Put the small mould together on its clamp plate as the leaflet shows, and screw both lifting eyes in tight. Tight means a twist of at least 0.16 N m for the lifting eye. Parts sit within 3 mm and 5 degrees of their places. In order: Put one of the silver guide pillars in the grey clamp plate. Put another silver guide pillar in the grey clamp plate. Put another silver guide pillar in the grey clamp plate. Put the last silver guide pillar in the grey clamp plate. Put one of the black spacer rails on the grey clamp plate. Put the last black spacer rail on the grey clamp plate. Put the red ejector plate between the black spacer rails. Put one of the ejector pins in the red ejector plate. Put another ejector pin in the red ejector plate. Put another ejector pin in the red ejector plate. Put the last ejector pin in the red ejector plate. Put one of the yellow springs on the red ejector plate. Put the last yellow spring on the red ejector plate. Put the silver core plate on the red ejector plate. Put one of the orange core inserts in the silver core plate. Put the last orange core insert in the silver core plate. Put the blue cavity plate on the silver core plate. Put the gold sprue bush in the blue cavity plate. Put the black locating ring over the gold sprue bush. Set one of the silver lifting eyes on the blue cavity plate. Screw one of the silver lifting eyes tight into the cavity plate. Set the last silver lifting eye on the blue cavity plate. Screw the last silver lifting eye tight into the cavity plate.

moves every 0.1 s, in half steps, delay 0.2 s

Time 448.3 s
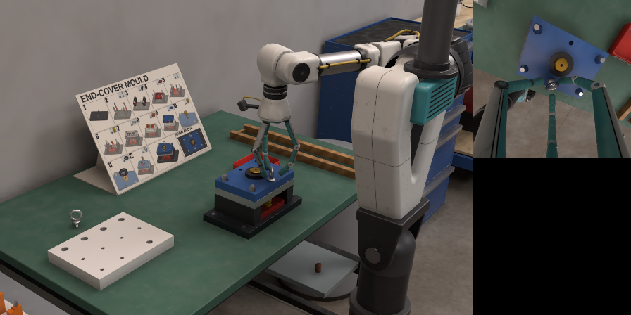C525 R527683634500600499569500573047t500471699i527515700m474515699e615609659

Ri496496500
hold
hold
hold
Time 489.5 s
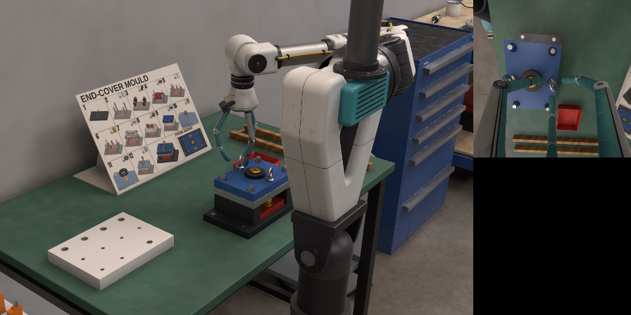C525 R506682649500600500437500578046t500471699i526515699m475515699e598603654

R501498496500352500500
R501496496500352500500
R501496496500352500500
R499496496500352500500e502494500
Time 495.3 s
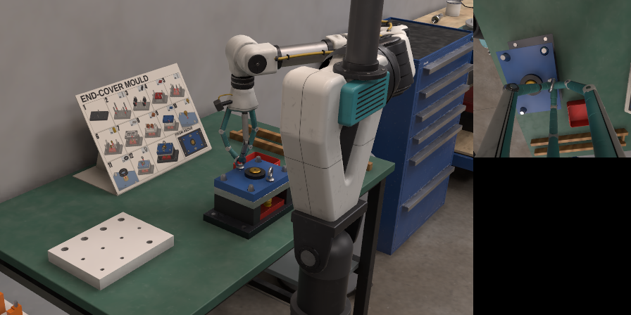C525 R507682650500600500498500600000t500494697i505503697m497506697e598603654

R499496494500638500500
R497496495500632500500
R497496495500596500500
hold
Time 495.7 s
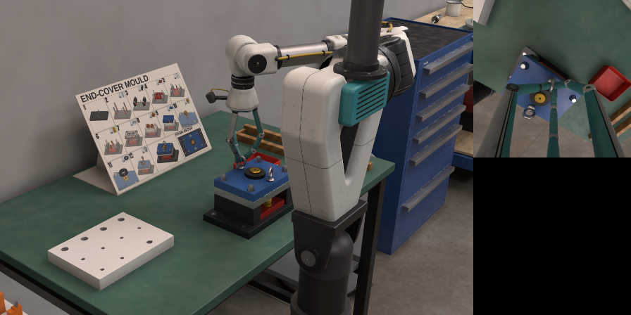C525 R507682650501600500568500573000t500494697i505503697m497506697e598603654

hold
hold
hold
hold
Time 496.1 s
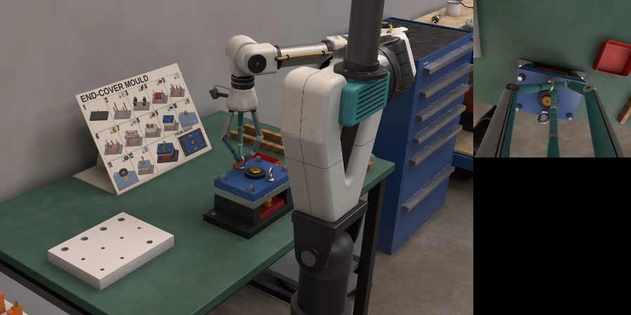C525 R507682650501600499583500556000t500494697i505503697m497506697e598604654

Rt500509496i488492494m511489494
Rt500496500i501500499m497497499
Rt500482502i515508502m483505502
Rt500477502i520511502m478508502
Rt500482502i519510503m476508503
Rt500493501i508505501m485505501
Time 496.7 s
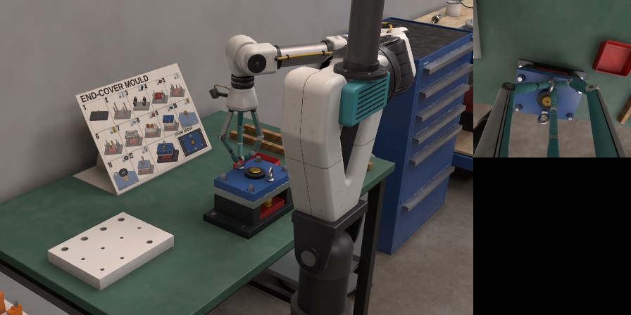C525 R507682650501600499583500556019t500482698i513508698m490510698e597604654

Ri502501500m497501500
Rm502499500
R502496498502478500500m504499500
R502496498502434500500
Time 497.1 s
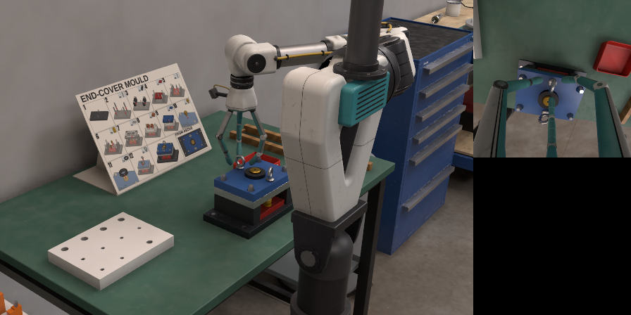C525 R506682650501600499583500555048t500470700i526515699m472515700e597604654

R501496496500394500500
R501498496500370500500e504492499
R499498496500362500500
R500498498500360500500
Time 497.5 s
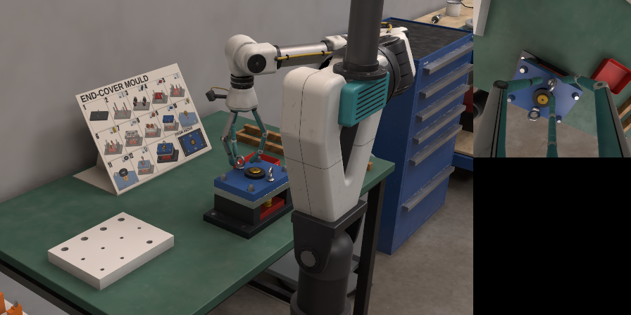C525 R507682650501600500548500588047t500470700i526515699m474515700e597604654

R500498498500360500500
R502498498500360500500
R502498498500360500500
R501496496500360500500e508488500
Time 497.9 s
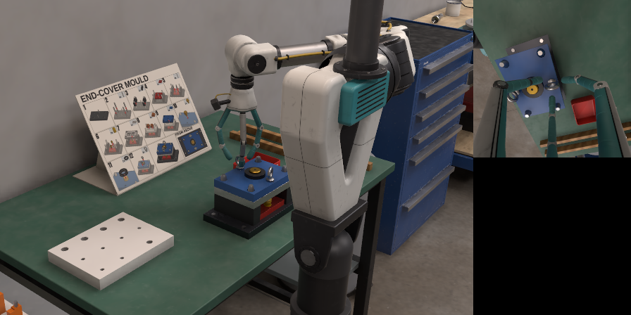C525 R507682650500600500471500596047t500470700i526515699m474515700e598603654

R499496496500358500500
R499496496500358500500
R499498496500358500500
R501498496500360500500
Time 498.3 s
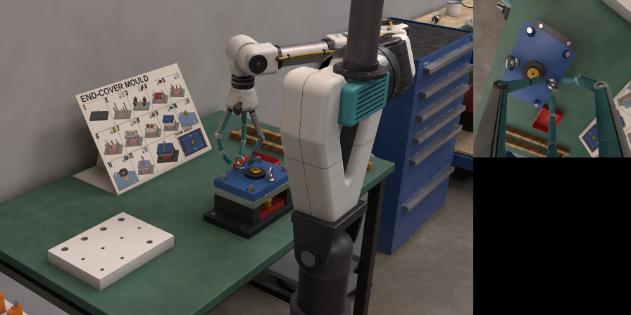C525 R507682650500600500411500545047t500470700i526515699m474515700e598602654

R502498498500360500500
R502498498500360500500
R500498498500360500500e500492500
R499498496500358500500
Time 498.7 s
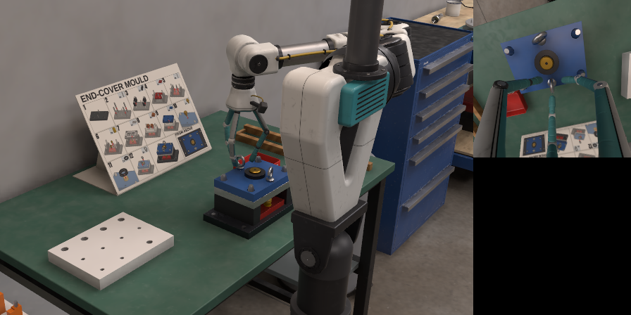C525 R507682650499600500406499467047t500470700i526515699m474515700e598602654

R499496496502358500500
R501496496502358500500
R501498496502360500500
R502498498500360500500
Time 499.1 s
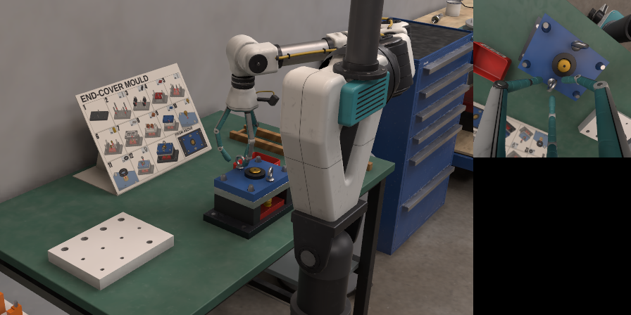C525 R507682650499600500459500409047t500470700i526515699m474515700e598601654

R500498498500360500500
R500496498500360500500e500494500
R499496496500358500500
R499496496500358500500
